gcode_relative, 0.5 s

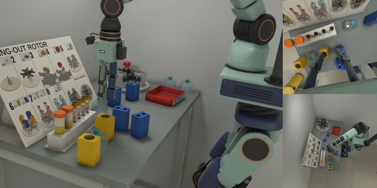R 418 332 134, 0 0 -100, 4 -100 0, 52. Base. Camera -4 1139 468, 33 -88 -33, -92 -38 9

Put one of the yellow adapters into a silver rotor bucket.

G91 G1 X-10.3 Y27.1 Z-15.3 A0.1 B0.2 C-5.3 S52.3
